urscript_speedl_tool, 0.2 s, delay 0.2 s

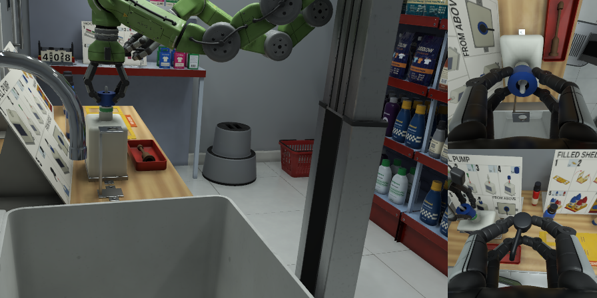R -269 184 1462, -70 64 -30, -39 0 92, 23, tips 19 -19 146, 18 20 146, -18 5 141, -18 -5 141. L -293 276 1237, 0 100 0, 96 0 30, 30, tips 19 23 146, 18 -23 146, -18 -22 146, -18 22 146. Base. Camera 490, 3 31 95, 100 -8 0

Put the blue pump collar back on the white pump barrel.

speedl(in_tool([0.000, 0.000, 0.000, 0.00, 0.00, 0.00]), a=5) # right
rq_move(238) # right
set_thumb([0.000, 0.000, 0.000]) # right
set_index([0.000, 0.000, 0.000]) # right
set_middle([0.000, 0.000, 0.000]) # right
set_ring([0.000, 0.000, 0.000]) # right
speedl(in_tool([0.000, 0.001, 0.005, 0.00, 0.00, 0.00]), a=5) # left
rq_move(226) # left
set_thumb([0.000, 0.000, 0.000]) # left
set_index([0.000, 0.000, 0.000]) # left
set_middle([0.000, 0.000, 0.000]) # left
set_ring([0.000, 0.000, 0.000]) # left
set_base([0.000, 0.000, 0.00])
